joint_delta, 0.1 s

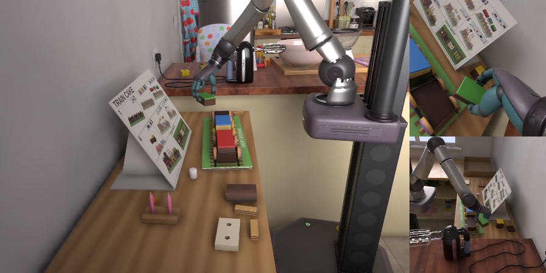R joints 9 35 -21 99 -113 -51 70, 558 -102 116, 4 2 -100, 77 63 4, 47, tips 15 11 124, 24 73 125, 7 73 125, -10 42 61, -21 40 55. Torso joints 644. Base. Camera 203 1124 494, 26 -88 -40, -96 -27 -4

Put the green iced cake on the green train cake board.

R470412492647571612500485t500504500i500497499m500499500r500499501l501500501 B500500500
